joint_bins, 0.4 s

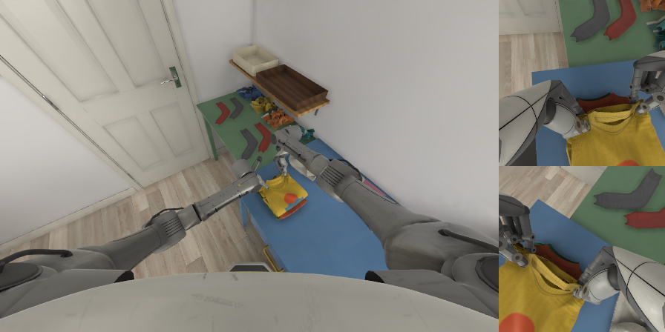R joints 48 15 -44 44 53 -83 -3, 626 -185 855, -65 -25 -71, 58 44 -69, 0, tips 17 39 135, 18 58 136, 7 48 69, -11 46 61. L joints 26 9 -53 83 27 -68 113, 550 -82 854, -19 -74 -65, -58 -45 68, 0, tips 17 -40 135, 18 -58 136, 7 -49 69, -11 -47 61. Torso joints 930. Base. Head 0 54. Camera 130 0 1619, 58 0 -81, 0 -100 0

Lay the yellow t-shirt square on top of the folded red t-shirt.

123 130 130 136 126 130 132 1 127 120 131 126 139 131 128 128 135 128 127 134 126 129 126 129 125 129 127 0 128 135 130 127 118 130 128 130 137 128 131 136 128 128 128 128 128 128
